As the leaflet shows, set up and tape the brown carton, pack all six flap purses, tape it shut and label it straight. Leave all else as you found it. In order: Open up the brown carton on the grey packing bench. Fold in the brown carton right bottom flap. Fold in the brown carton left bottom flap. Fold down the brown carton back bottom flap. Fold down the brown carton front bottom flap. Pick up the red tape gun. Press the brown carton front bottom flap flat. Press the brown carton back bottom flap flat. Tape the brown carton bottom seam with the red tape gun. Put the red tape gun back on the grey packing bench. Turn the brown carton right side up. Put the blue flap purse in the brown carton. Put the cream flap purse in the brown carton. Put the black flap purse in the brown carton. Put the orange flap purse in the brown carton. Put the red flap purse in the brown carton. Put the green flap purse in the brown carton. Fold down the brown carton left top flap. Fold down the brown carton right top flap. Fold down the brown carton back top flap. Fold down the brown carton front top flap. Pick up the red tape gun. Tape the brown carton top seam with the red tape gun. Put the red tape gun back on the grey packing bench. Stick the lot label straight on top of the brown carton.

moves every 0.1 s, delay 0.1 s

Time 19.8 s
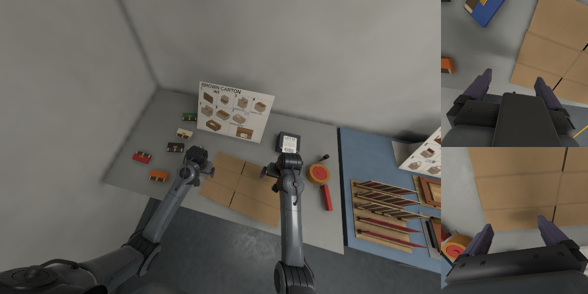C564 R563692305500600500403500526094e554650215 L478699313500600500597500474094e437653233 E515564

hold
E491500
E469499
E447498
E439497
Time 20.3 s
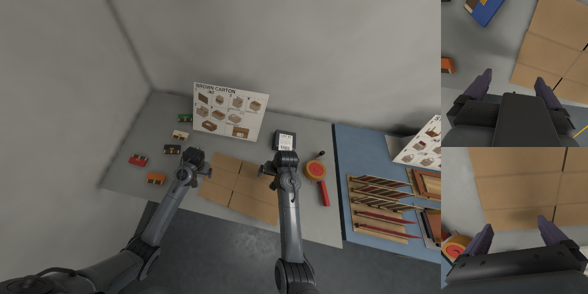C563 R558692309500600500402500519094e555650219 L473699311500600500598500481094e437653228 E511564

E453498
hold
hold
hold
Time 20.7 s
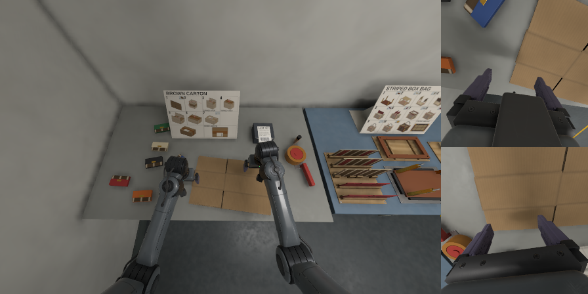C563 R543692318500600500400500500094e558650230 L459699305500600500600500500094e440653216 E500563

hold
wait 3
R500497500 L500497500
R500491500e500491500 L500491500e500491500
R500484500e500483500 L500484500e500483500
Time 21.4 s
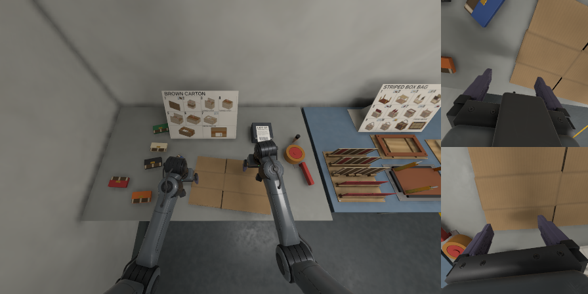C563 R543692319500600500400500500094e558650230 L458698304500600500600500500094e440653216 E500563

R500479501e500479500 L500479501e500479500
R500475500e500479501 L500475500e500480501
R500476500e500479500 L500476500e500480500
R500478500e500480500 L500478500e500480500
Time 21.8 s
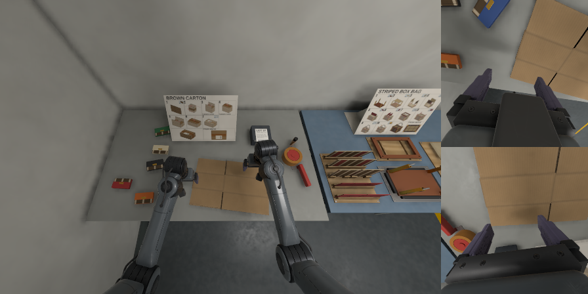C563 R543690319500600500400500500094e558651230 L458697304500600500600500500094e440654216 E500563

R500481499e500480500 L500481499e500480500
R500480500e500480500 L500480500e500480500
R500480500e500480500 L500480500e500480500
R500481500e500480500 L500481500e500480500
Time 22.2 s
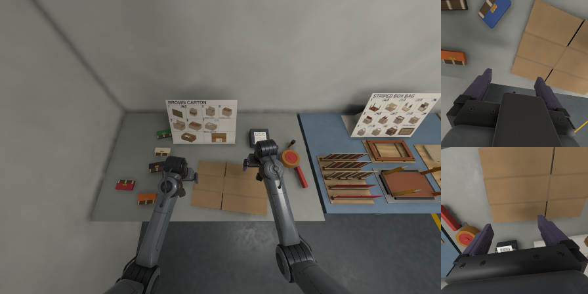C563 R543690319500600500400500500094e558651230 L458697304500600500600500500094e440654216 E500563

R500481500e500480500 L500481500e500480500
R500481500e500480500 L500481500e500480500
R500481500e500480500 L500481500e500480500
R500483500e500480499 L500483500e500480500
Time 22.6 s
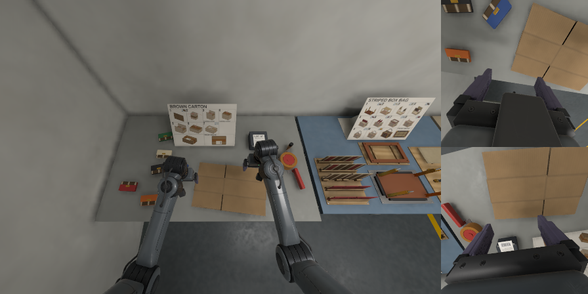C563 R543691319500600500400500500094e558651230 L458697304500600500600500500094e440654216 E500563

R500488500e500482499 L500488500e500482499
hold
hold
hold
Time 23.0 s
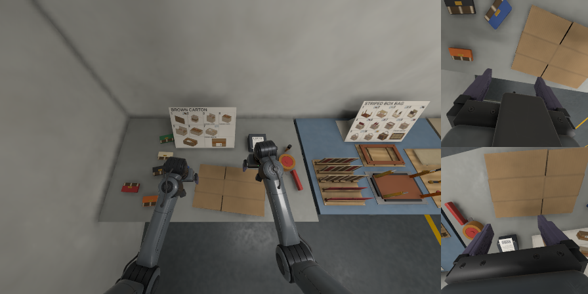C563 R543693319500600500400500500094e558650230 L458699304500600500600500500094e440653216 E500563

hold
R500499500
B500500499
B501502493
B503506481
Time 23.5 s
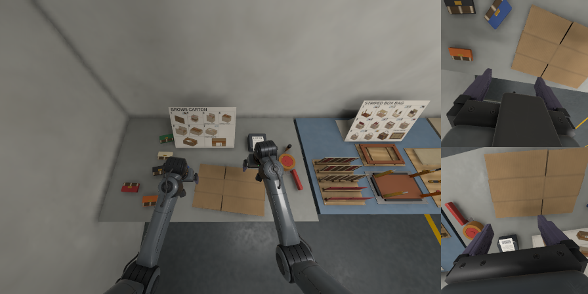C563 R543692319500600500400500500094e558650230 L458699304500600500600500500094e440653216 E500563

B505509467
B507513454
B509516444
B511518436
